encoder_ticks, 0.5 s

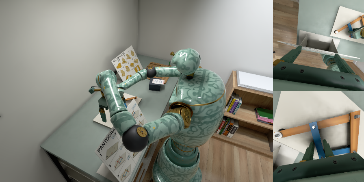R joints 94 -9 -101 55 -118 94 -9, 537 74 53, 0 0 -100, 70 -71 0, 30. L joints 152 64 -117 108 164 -129 89, 417 343 345, 0 0 -100, 0 -100 0, 110. Torso joints 276. Base. Camera 60 789 937, 33 -71 -63, -90 -43 1
3120,1949,903,2670,710,3120,1945,30,3780,2771,718,3276,3908,576,3058,110,276,0,0,2048

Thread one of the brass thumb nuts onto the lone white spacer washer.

3154,1958,910,2693,722,3147,1942,32,3780,2771,718,3276,3908,576,3058,110,276,0,0,2048
